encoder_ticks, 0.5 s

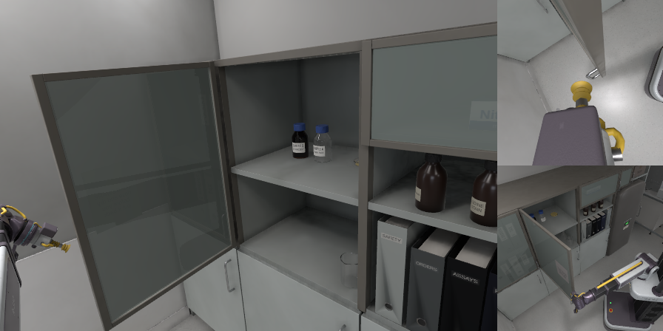R joints -37 90 70 75 -46 -94 99, 620 262 1059, 38 -61 -70, -88 -47 -7, 40. Torso joints 692. Camera -153 -324 1504, 95 6 -30, 3 -99 -9
1623,3075,70,75,1530,977,3177,40,692

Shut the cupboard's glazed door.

1699,3048,110,115,1502,838,3119,40,692
